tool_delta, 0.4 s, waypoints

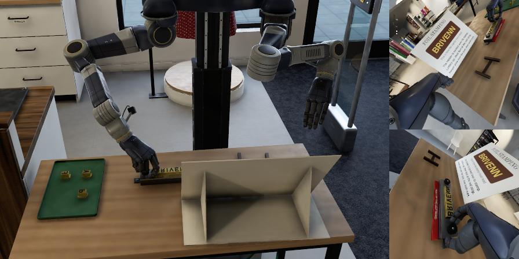R -171 885 1130, 0 100 0, 91 0 -41, 36, tips 15 21 124, 23 70 125, 6 72 125, -10 40 66, -22 39 60. L 402 764 1279, 0 100 0, 43 0 90, 96, tips 15 12 123, 21 -106 124, 4 -106 125, -13 -107 122, -28 -104 102. Base. Camera 927, 0 54 84, 100 1 0

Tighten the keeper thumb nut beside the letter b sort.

R501500504500500500487t500507500i500494500m500492500r500500500l500499500 L500500500500500499500 B500500500
